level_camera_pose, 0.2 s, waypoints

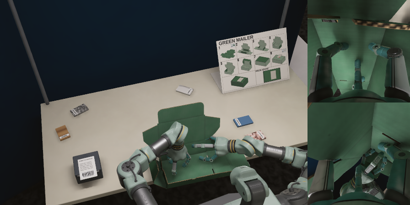R 157 1346 1048, -87 38 32, -28 14 -95, 78, tips 0 -31 149, 48 33 146, -46 26 147. L 46 1391 972, -2 100 -2, -70 0 71, 54, tips 0 35 146, 32 -18 147, -27 -19 145. Base. Camera 1409, -3 70 71, 100 4 0
R539837512413538532472514405078t500500500i500500500m500500500 L511848493498600498430500571054t500500500i500500500m500500500 B500500500

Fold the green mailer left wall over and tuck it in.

R539838512414539532473517405094t500501500i525507494 L512849495496600501415496553061t500502501m492500504
